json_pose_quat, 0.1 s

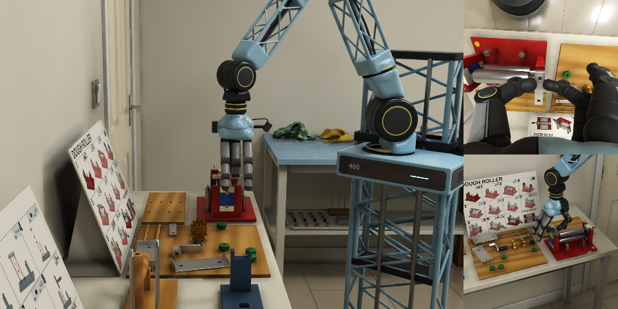R 524 -254 998, -1 0 -100, 76 65 -1, 10, tips 0 -19 158, 30 95 176, 0 14 160, -30 98 175. Base. Camera 1805 712 1404, -78 -59 -21, -61 79 2
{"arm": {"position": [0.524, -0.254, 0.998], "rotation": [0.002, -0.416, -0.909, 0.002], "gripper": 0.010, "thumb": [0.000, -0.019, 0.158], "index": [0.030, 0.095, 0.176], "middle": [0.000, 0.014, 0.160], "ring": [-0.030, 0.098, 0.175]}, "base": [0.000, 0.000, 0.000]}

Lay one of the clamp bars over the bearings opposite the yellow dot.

{"arm": {"position": [0.523, -0.255, 0.994], "rotation": [0.000, -0.416, -0.909, 0.000], "gripper": 0.000, "thumb": [0.000, -0.013, 0.155], "middle": [0.000, 0.004, 0.156]}}
